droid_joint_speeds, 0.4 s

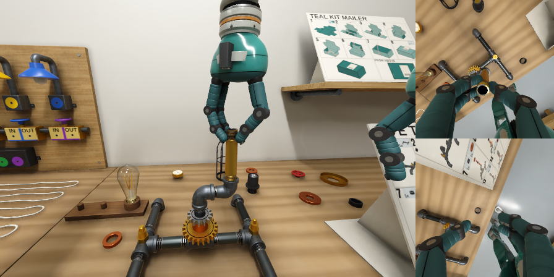R joints 90 66 -72 112 -82 88 23, 416 -190 223, 0 0 -100, -75 -67 0, 47, tips 0 -32 145, 12 31 147, -12 31 146. L joints 102 41 -76 89 99 -90 137, 468 45 252, 3 1 -100, -39 -92 -2, 9, tips 0 13 145, 12 -12 146, -12 -14 146. Torso joints 486. Base. Head 14 15. Camera 199 23 313, 94 24 -25, 25 -97 0

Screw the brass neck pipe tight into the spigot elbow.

[0.00, 0.00, 0.00, 0.00, 0.00, 0.00, 0.00, 0.63, 0.000, 0.000, 0.000, 0.000, 0.000, 0.000, 0.000, 0.000, 0.000, -0.08, 0.03, 0.10, 0.04, -0.04, -0.02, -1.85, 1.00, 0.000, 0.000, 0.000, 0.000, 0.000, 0.000, 0.000, 0.000, 0.000, 0.001, 0.000, 0.000, 0.000, 0.00, 0.00]
